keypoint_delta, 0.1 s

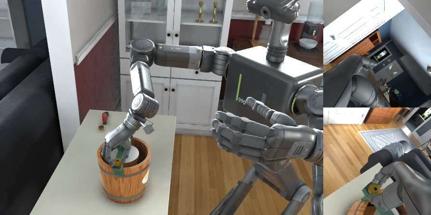R -128 719 865, 1 100 -1, -94 1 -33, 22, tips 15 29 124, 24 66 125, 6 66 125, -10 43 56, -22 42 51. L 148 284 491, -73 -16 66, 65 11 75, 96, tips 15 12 123, 21 -106 124, 4 -106 125, -13 -107 122, -28 -104 102. Base. Camera 964, 2 50 87, 100 -4 0

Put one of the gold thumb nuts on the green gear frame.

R499501499488499482513499517t501508498i499495499m500496499r500499500l501500500 L500500500 B500500500
